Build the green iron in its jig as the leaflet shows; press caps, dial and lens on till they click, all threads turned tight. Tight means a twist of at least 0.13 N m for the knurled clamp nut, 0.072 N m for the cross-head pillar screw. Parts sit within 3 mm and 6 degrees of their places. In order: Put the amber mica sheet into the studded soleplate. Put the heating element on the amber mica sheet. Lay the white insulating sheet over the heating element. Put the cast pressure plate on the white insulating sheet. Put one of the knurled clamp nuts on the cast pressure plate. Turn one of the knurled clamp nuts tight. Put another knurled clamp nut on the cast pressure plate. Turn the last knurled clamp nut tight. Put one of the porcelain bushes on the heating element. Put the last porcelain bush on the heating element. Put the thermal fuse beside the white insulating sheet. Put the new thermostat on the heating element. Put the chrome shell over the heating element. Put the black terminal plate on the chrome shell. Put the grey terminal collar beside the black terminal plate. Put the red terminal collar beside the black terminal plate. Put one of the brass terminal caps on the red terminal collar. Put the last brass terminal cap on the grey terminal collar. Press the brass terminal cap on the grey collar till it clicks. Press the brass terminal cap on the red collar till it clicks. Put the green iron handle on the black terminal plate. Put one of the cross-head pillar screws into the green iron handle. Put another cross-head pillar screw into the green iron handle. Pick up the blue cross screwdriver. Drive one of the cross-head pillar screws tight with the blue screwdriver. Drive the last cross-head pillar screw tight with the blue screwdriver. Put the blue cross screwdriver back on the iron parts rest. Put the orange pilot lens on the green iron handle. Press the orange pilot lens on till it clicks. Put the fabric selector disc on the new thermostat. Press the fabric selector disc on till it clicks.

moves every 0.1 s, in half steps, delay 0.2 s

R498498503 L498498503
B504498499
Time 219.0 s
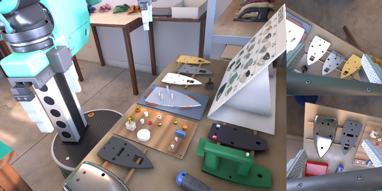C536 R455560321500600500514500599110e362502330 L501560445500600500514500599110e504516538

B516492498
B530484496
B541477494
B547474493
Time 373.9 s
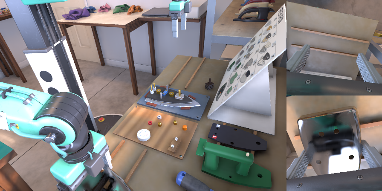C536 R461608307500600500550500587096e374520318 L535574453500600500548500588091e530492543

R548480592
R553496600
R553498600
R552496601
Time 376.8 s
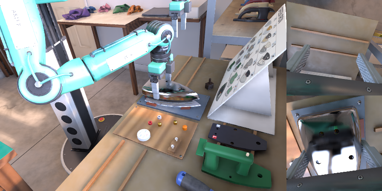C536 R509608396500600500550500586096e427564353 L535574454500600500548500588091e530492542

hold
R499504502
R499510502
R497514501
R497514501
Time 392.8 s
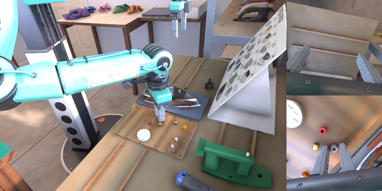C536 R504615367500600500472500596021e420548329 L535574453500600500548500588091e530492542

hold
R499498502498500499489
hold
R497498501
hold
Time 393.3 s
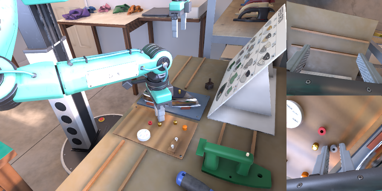C536 R504615367500600500473500596013e420548329 L535574453500600500548500588091e530492542

R499498502500500500497
R499498502
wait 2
R499470502
R500440504
R500418514
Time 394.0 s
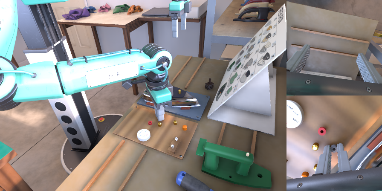C536 R504615367500600500473500596013e419548329 L535574454500600500548500588091e530492542

R499416532
R496440563
R493470590502500501500
R494486603
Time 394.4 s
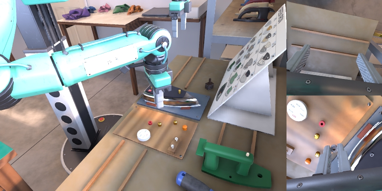C536 R504600370501600499472501596013e421545327 L534574453500600500548500588091e530492542

R495490601
R493490604
R494494596
R495514568
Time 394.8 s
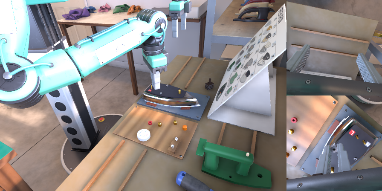C536 R503596389500600500473500596013e428552335 L535574454500600500548500588091e530492542

R495534535
R495528511503500499500
hold
R498500499500500500500
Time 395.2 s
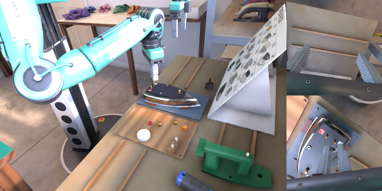C536 R502599404500600500473500596013e432558344 L535574454500600500548500588091e530492542

hold
hold
hold
hold
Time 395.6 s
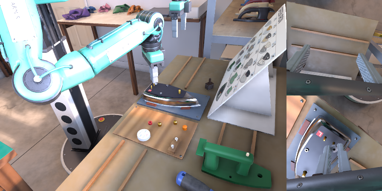C536 R502601404500600501472499596013e431558344 L535574454500600500548500588091e530492542

hold
hold
hold
R498500499
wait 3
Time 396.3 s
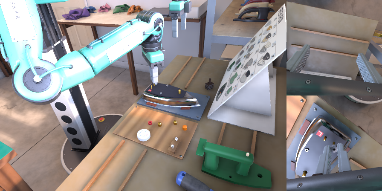C536 R502601404500600501472499596013e431558344 L535574454500600500548500588091e530492542

R497504501
R497512501
R497520501
R499522502
R499516502
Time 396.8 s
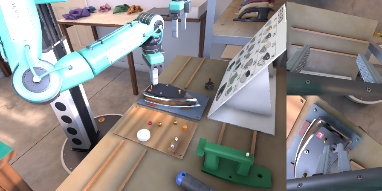C536 R502603404500600501473499596013e431558344 L535574454500600500548500588091e530492542

hold
hold
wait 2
R497500501500500500508
hold
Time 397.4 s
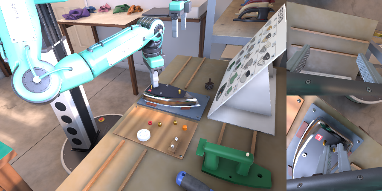C536 R502605404500600501473499596013e430559345 L535574454500600500548500588091e530492542

hold
hold
R498482499
R499458494
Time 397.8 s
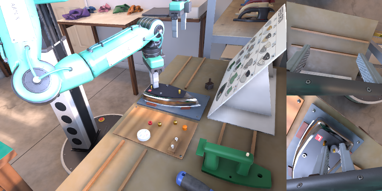C536 R502606404500600501473499596021e430559345 L535574454500600500548500588091e530492542

R497454472500494500500
R490472437500482500500
R484492409500476500500
R482498401500474500500
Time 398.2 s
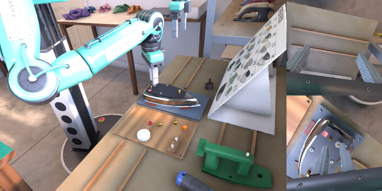C536 R502599400500600501469499595021e430557342 L535574454500600500548500588091e530492542

R484498402500474500500
R484498402498474499500
R483502404498476499500
R484504405500476500500
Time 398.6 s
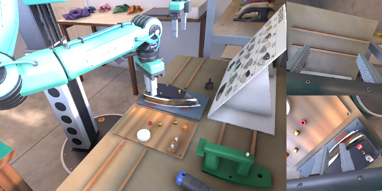C536 R498599379500600501452500588021e423546328 L534574453500600500548500588091e530492542

R487518428500480500500
R493538462
R496540495
R498522503
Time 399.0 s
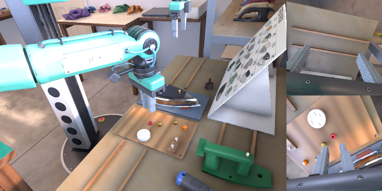C536 R496602361500600500439500579021e415534317 L534574453500600500548500588091e530492543

hold
R499498502
hold
hold
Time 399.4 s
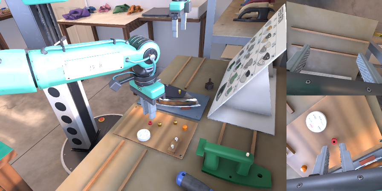C536 R496606361500600500439500579021e414535318 L535574454500600500548500588091e530492543

hold
R500498504
hold
hold
hold
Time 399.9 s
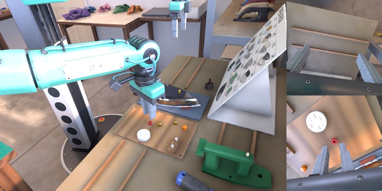C536 R496606361500600500439500579021e414535318 L535574453500600500548500588091e530492542

R497516501
R497536501
R498542503
R499534502
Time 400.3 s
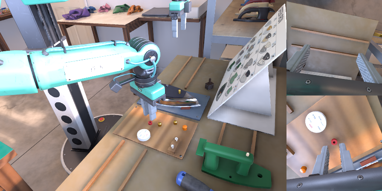C536 R496609361500600500439500579021e414536319 L535574453500600500548500588091e530492542

R499520502
hold
hold
hold
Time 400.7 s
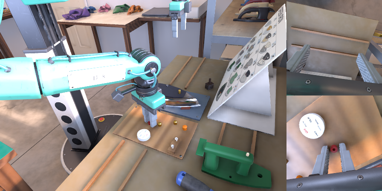C536 R496615361500600500439500579021e414539321 L535574453500600500548500588091e530492542

R499496502500500500489
hold
hold
hold
hold
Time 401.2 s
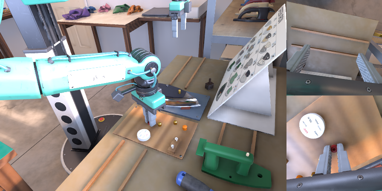C536 R496615361500600500439500579012e414539321 L535574453500600500548500588091e530492542

hold
R498468503
R500438504
R501418517498498499500
R501420536
R503442566500496500500
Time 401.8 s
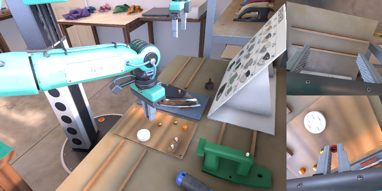C536 R496607362500600500439500579012e414536319 L535574453500600500548500588091e530492542

R509470591502492501500
R509488605502490501500
R509490605500492500500
R507492606500492500500
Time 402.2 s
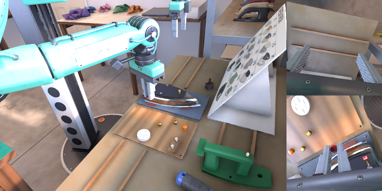C536 R497597376500600500435500576012e419539321 L534574454500600500548500588091e530492542

R506496599500492500500
R505514571
R501532536501498498500
R498528511
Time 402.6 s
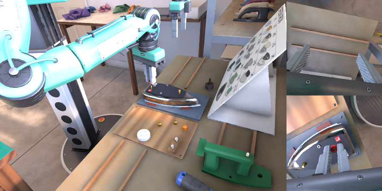C536 R499596397500600500431500572012e430549333 L535574454500600500548500588091e530492542

hold
hold
R499498502
hold
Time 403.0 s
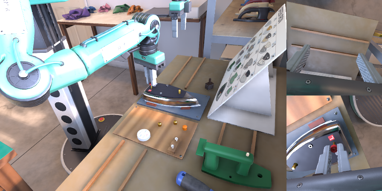C536 R499601399501600501431500572012e430552336 L534574453500600500548500588091e530492542

hold
R499504502
R499512502499500502500
R497520501
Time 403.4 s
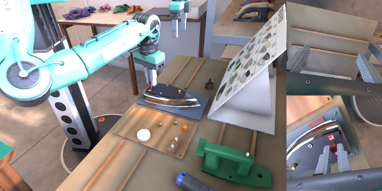C536 R499601399501600501431500572012e431552336 L535574454500600500548500588091e530492542

R497522501
R499516502
hold
hold
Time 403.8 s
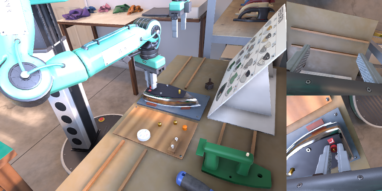C536 R499605399500600500431500572012e430553337 L535574454500600500548500588091e530492542

R499500502500500500509
hold
hold
hold
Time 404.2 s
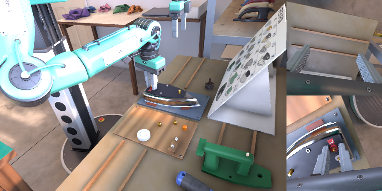C536 R499605399500600500431500572021e430553337 L535574454500600500548500588091e530492542

R498492499
R498468499
R503448492
R516458463
R529480431
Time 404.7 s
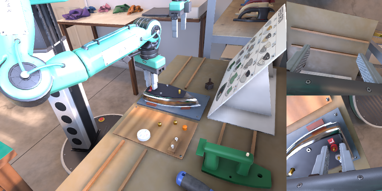C536 R499603399500600501431500572021e430552336 L535574454500600500548500588091e530492542

R536496409
R538500406
R538502406
R538502406498500499500
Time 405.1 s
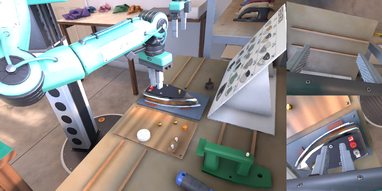C536 R505598387500600501431500572021e431546330 L535574454500600500548500588091e530492542

R537502408
R536508414
R521528445
R507544478
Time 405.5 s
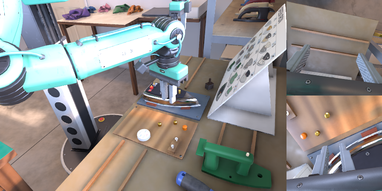C536 R513598367500600500431500572021e430540324 L535574454500600500548500588091e530492542

R498534499
hold
hold
hold
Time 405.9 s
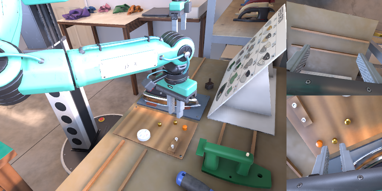C536 R516606359500600501431500572021e430540324 L535574453500600500548500588091e530492542

R498518503
R498538506
R497542505
R499534502
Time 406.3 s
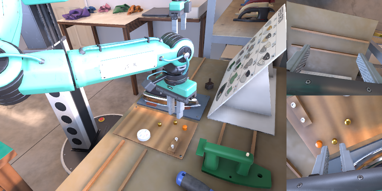C536 R516607359500600500431500572021e430541325 L535574453500600500548500588091e530492542

R499518502
hold
R499498502
hold
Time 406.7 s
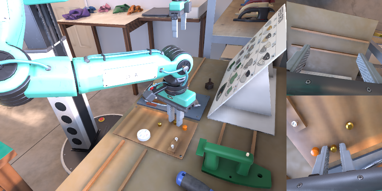C536 R516615359500600500431500572021e430543327 L535574453500600500548500588091e530492542

R499498502500500500485
hold
hold
hold
hold
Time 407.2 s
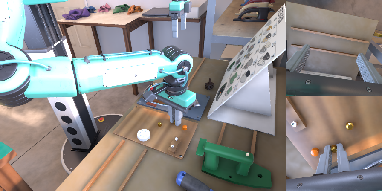C536 R516615359500600500431500572011e430543327 L535574453500600500548500588091e530492542

hold
R499464502
R497432505
R491414522
R481420545
R469446572
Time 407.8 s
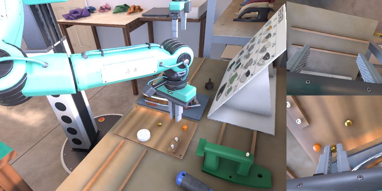C536 R516608360500600500431500572011e430541325 L535574453500600500548500588091e530492542

R459474595
R454490606
R455490604
R455492602
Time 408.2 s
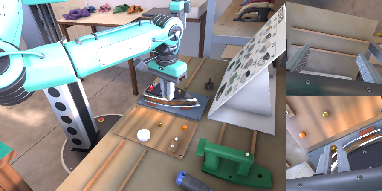C536 R511597373500600500431500572011e430541325 L534574453500600500548500588091e530492542

R456496600
R469514572
R482532540
R492528516
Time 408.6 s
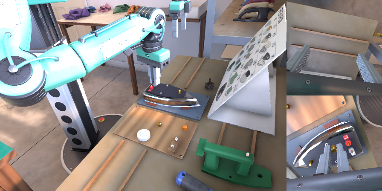C536 R501596394500600500431500572011e432549333 L535574454500600500548500588091e530492542

hold
hold
hold
hold
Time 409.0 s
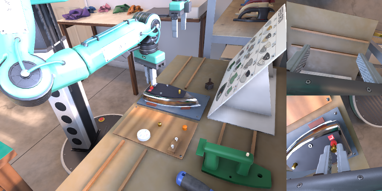C536 R499600400500600500431500572011e431552336 L535574454500600500548500588091e530492542

R498504499
R498508499
R497510501
R497510501
hold
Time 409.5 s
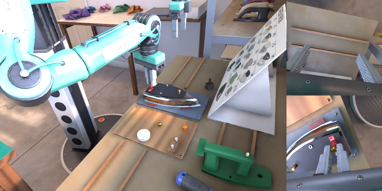C536 R499601399500600500431500572011e431552336 L535574454500600500548500588091e530492542

hold
R499498502
hold
R497498501500500500510
R497498501500500500509
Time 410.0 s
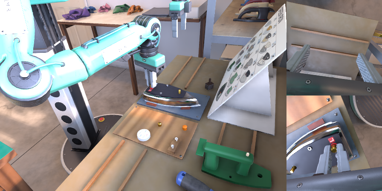C536 R499603399500600500431500572011e431552336 L535574454500600500548500588091e530492542

R498494499
R500476496
R502458485
R504466455
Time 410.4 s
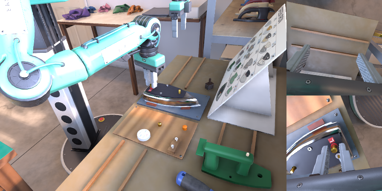C536 R499603399500600500431500572020e430552336 L535574454500600500548500588091e530492542

R506486423
R508498405
R508500401
R509498404
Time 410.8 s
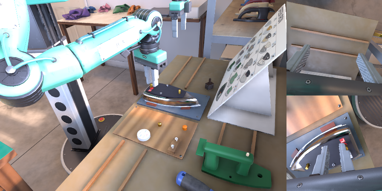C536 R500597390500600500431500572020e429547330 L535574454500600500548500588091e530492542

R508500405
R507508410
R506520423
R503536454
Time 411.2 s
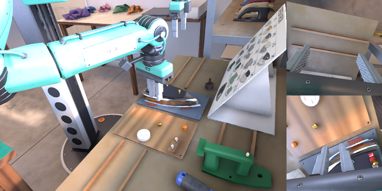C536 R502597369500600501430500572020e423537321 L535574453500600500548500588091e530492542

R500544486
R498532503
R500510504498500499500
hold
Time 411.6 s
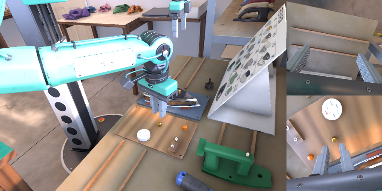C536 R503604358500600501431499572020e420535319 L534574453500600500548500588091e530492543

hold
R497518501
R497536501
R499542502
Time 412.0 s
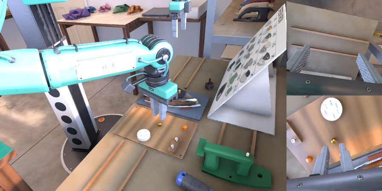C536 R504606359500600500431500572020e420536319 L535574454500600500548500588091e530492542

R499532502
R498518503
hold
hold
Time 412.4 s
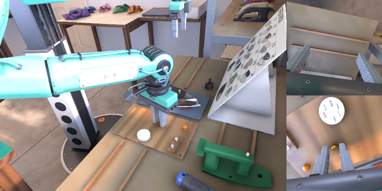C536 R504614358500600500431500572020e420539321 L535574453500600500548500588091e530492542

hold
R499498502500500500487
hold
hold
hold
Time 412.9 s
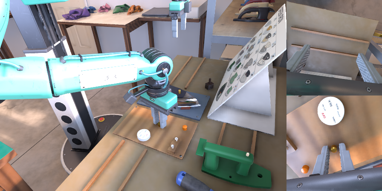C536 R504615359500600500431500572014e420539322 L535574453500600500548500588091e530492542

hold
R499498502498500499496
hold
R497498501500500500500
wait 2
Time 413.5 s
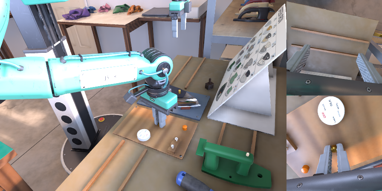C536 R504615359500600500431501572011e420539322 L535574453500600500548500588091e530492542

hold
R499470502
R500440504
R500418512
